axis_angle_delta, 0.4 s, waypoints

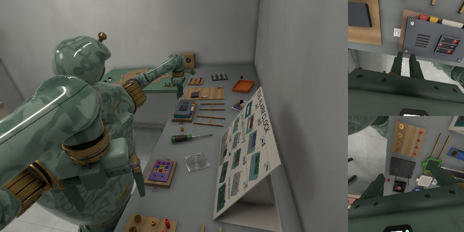R 346 -182 1081, -1 0 -100, 82 57 -1, 110. L 145 665 887, 0 1 -100, 10 -99 -2, 18. Base. Camera 598 -350 1404, -39 76 -51, 91 39 -12

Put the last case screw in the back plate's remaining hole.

right position: 0.0 0.0 0.1; rotation: 0.49 -0.77 0.40 0.1
left position: 0.1 0.0 1.6; rotation: 0.02 -0.01 1.00 26.4
